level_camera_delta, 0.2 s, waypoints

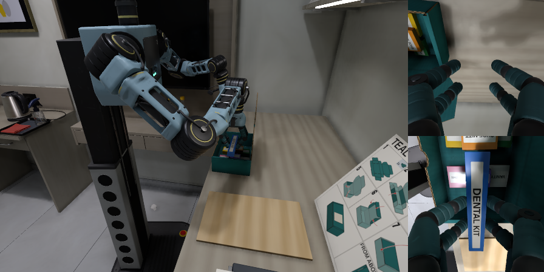R 104 426 752, -1 100 -1, 97 1 -23, 20, tips 18 -17 131, 19 19 131, -19 19 131, -19 -18 131. L 137 378 1018, 37 93 -6, 16 0 99, 40, tips 19 28 131, 19 -28 131, -19 -28 131, -19 28 131. Base. Camera 1389, -1 46 89, 100 2 0

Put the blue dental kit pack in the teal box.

R516508555501500499485t500511496i500483493m500483494r500514494 L500500500500500500499t500499500i500501500m500500500r500500500 B500500500
